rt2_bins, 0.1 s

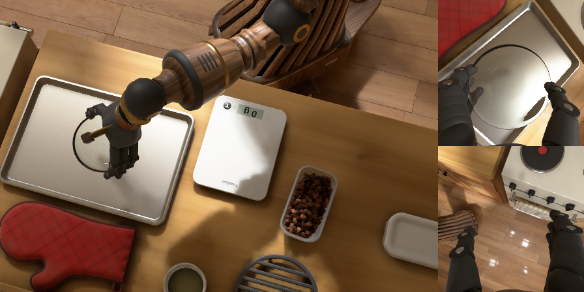R 694 -253 205, 15 41 -90, 94 -35 0, 126, tips 0 -75 145, 23 74 147, 0 74 147, -23 74 147. L 700 354 95, 45 -15 -88, -4 -99 14, 126, tips 0 71 144, 23 -66 147, 0 -74 146, -23 -60 147. Camera 683 844 1424, -14 -26 -96, -87 49 -1

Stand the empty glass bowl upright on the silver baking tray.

0 128 128 128 128 128 128 0 128 128 128 128 128 128 128 128 128 128 128 128 129 127 120 130 128 126 26 128 128 128 128 128 128 128 128 128 128 128 128
